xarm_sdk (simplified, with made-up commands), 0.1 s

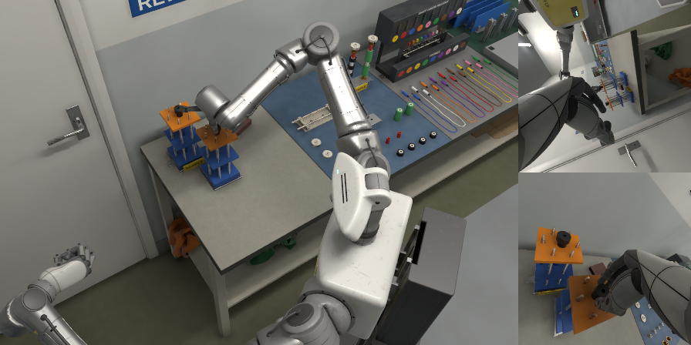R 594 -325 250, 1 1 -100, 28 -96 -1, 24, tips 15 29 134, 26 69 136, 6 69 135, -11 47 60. L 732 239 260, 62 -71 -34, 75 66 0, 8, tips 17 -33 122, 18 -69 124, 7 -46 80, -11 -43 71. Base. Camera 58 633 1362, 23 -58 -78, -92 -38 1
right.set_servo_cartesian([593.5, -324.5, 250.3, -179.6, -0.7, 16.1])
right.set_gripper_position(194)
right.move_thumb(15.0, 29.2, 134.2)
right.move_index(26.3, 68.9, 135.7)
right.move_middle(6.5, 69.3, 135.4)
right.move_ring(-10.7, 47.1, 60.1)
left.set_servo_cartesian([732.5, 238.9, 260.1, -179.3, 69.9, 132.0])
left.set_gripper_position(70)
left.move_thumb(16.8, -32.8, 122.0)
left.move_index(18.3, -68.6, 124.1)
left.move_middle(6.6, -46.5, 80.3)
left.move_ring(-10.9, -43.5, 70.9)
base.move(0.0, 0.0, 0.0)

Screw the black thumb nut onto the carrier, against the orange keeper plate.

right.set_servo_cartesian([594.1, -323.6, 250.4, -179.7, -0.1, -8.7])
right.set_gripper_position(75)
right.move_thumb(16.0, 42.6, 131.2)
right.move_index(25.0, 62.9, 133.7)
right.move_middle(6.5, 65.0, 133.7)
right.move_ring(-10.7, 46.4, 60.4)
left.set_servo_cartesian([732.5, 239.0, 260.2, -179.1, 69.9, 132.1])
left.set_gripper_position(69)
left.move_thumb(16.8, -32.4, 122.1)
left.move_index(18.1, -68.2, 124.0)
left.move_middle(6.4, -46.8, 79.9)
left.move_ring(-10.9, -43.5, 71.0)
base.move(0.1, 0.0, 0.0)
